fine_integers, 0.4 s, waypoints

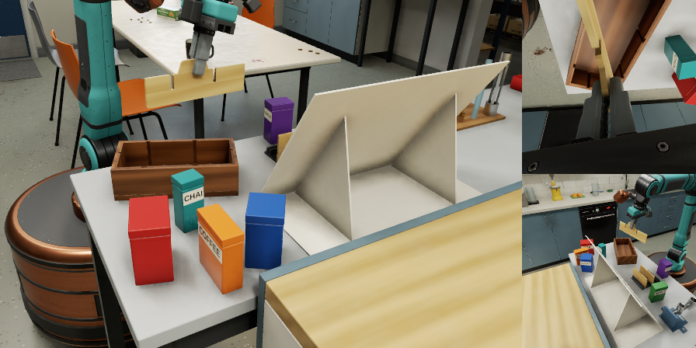R 567 -347 1076, -14 -24 -96, 87 -50 0, 4. Base. Camera 951 -1110 1334, -27 83 -49, 94 33 3
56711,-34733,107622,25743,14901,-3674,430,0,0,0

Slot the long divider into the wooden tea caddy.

53297,-38555,99944,29516,7241,-4475,0,0,1,-1
